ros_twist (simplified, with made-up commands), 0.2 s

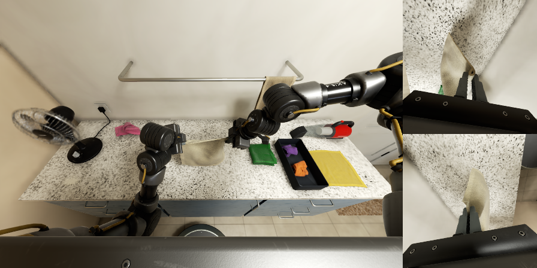R 492 -121 564, 35 33 -88, -94 11 -33, 3. L 489 85 561, 53 -22 -82, 85 15 51, 11. Base. Head 0 50. Camera 128 -1 1042, 64 0 -77, 0 -100 0

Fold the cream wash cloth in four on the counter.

right_twist: {linear: {x: -0.001, y: 0.002, z: 0.002}, angular: {x: 0.00, y: 0.00, z: 0.00}}
right_gripper: {position: 0.000}
left_twist: {linear: {x: -0.002, y: 0.001, z: 0.003}, angular: {x: 0.00, y: 0.00, z: 0.00}}
left_gripper: {position: 0.007}
cmd_vel: {linear: {x: 0.000, y: 0.000}, angular: {z: 0.00}}
head: {pan: 0.00, tilt: 0.00}
